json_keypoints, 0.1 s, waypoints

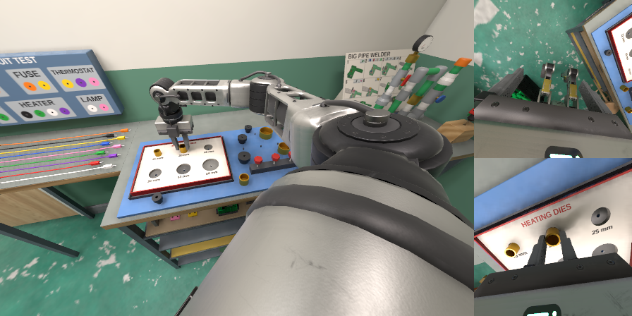R 525 -303 813, 0 0 -100, -76 -65 0, 27. L 361 136 1057, 0 0 -100, 0 -100 0, 110. Base. Head -53 46. Camera 88 -65 1215, 42 -56 -72, -80 -60 0
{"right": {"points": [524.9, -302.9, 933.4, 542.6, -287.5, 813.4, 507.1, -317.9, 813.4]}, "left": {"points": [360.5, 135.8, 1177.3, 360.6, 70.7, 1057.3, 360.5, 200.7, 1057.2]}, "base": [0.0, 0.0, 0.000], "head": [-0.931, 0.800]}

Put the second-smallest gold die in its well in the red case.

{"right": {"points": [524.5, -302.1, 928.0, 539.0, -290.8, 808.0, 510.7, -314.6, 808.0]}, "left": {"points": [361.0, 135.7, 1176.9, 361.1, 70.6, 1056.9, 361.0, 200.6, 1056.9]}, "base": [0.1, 0.1, 0.001], "head": [-0.929, 0.800]}
